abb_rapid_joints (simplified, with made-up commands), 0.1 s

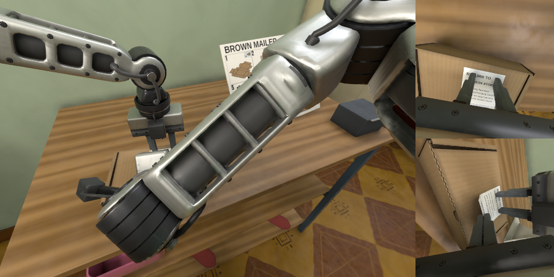R joints 109 -9 -110 120 -127 86 35, 355 94 100, 73 14 -67, 65 13 75, 0. L joints 117 26 -124 99 -68 67 73, 442 110 84, 0 0 -100, 19 -98 0, 34. Torso joints 332. Base. Head 0 42. Camera 122 0 412, 74 0 -67, 0 -100 0
T_ROB_R: MoveAbsJ [109.2,-8.6,-109.7,119.9,-127.1,86.0,35.5], v10, fine, tool0;
T_ROB_R: g_MoveTo 0.2;
T_ROB_L: MoveAbsJ [116.7,25.8,-123.8,99.4,-67.9,66.6,72.7], v10, fine, tool0;
T_ROB_L: g_MoveTo 34.2;
Set_torso [332.1];
Set_base [0.0,0.0,0.0];
Set_head [-0.1,42.0];

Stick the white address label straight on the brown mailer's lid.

T_ROB_R: MoveAbsJ [109.1,-8.5,-109.7,119.8,-127.1,85.7,35.3], v20, fine, tool0;
T_ROB_R: g_MoveTo 14.2;
T_ROB_L: MoveAbsJ [115.7,25.7,-124.5,99.4,-68.7,65.6,72.9], v60, fine, tool0;
T_ROB_L: g_MoveTo 33.8;
Set_base [0.0,-0.1,0.0];
